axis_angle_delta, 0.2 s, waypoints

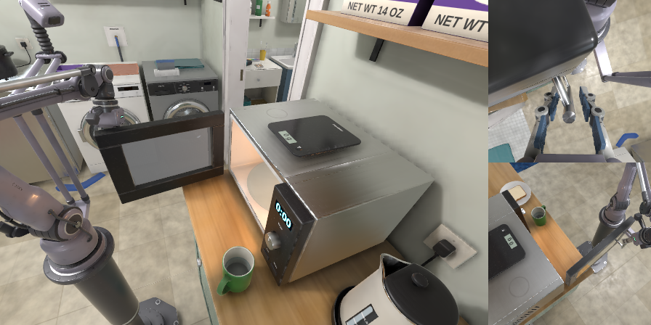R 131 198 1074, -10 -29 -95, -95 32 0, 37. Camera 265 -473 1531, 34 70 -63, 92 -38 7

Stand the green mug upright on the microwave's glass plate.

position: 0.0 0.2 0.3; gripper: 4.4
